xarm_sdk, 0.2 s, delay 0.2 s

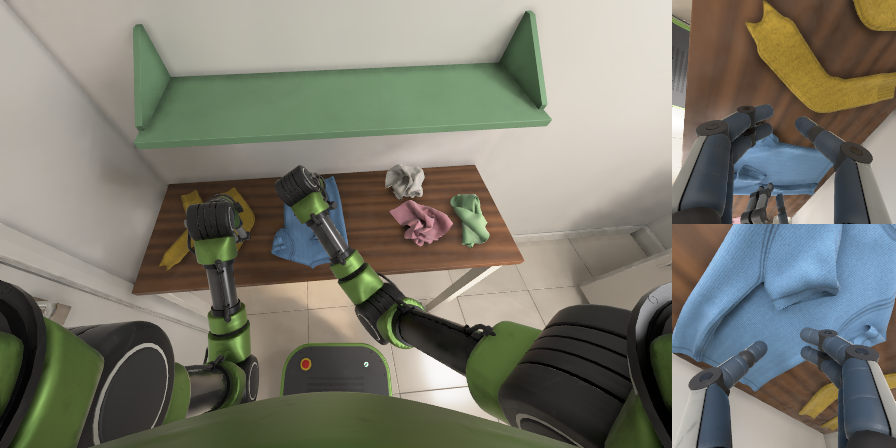R 557 85 871, 10 13 -99, -87 49 -3, 36, tips 0 -27 145, 12 26 147, -12 26 147. L 472 279 900, 18 1 -98, 90 40 17, 24, tips 0 21 145, 12 -20 146, -12 -20 147. Base. Camera 102 1 1531, 52 0 -85, 0 -100 0
right.set_servo_cartesian([556.7, 85.4, 871.3, -178.4, 9.5, -119.1])
right.set_gripper_position(240)
right.move_thumb(0.0, -27.0, 145.3)
right.move_index(11.5, 25.7, 146.7)
right.move_middle(-11.5, 25.6, 146.8)
left.set_servo_cartesian([471.8, 279.2, 899.8, 170.4, 3.7, 113.1])
left.set_gripper_position(159)
left.move_thumb(0.0, 21.0, 145.4)
left.move_index(11.5, -19.7, 146.5)
left.move_middle(-11.5, -19.7, 146.5)
base.move(0.0, 0.0, 0.0)

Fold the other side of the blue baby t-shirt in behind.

right.set_servo_cartesian([509.6, 117.8, 865.6, -178.5, 5.0, -102.9])
right.set_gripper_position(239)
right.move_thumb(0.0, -27.1, 145.3)
right.move_index(11.5, 25.8, 146.6)
right.move_middle(-11.5, 25.5, 146.8)
left.set_servo_cartesian([469.3, 327.8, 904.3, 170.4, 5.4, 122.9])
left.set_gripper_position(160)
left.move_thumb(0.0, 20.6, 145.6)
left.move_index(11.5, -19.4, 147.1)
left.move_middle(-11.5, -19.4, 147.1)
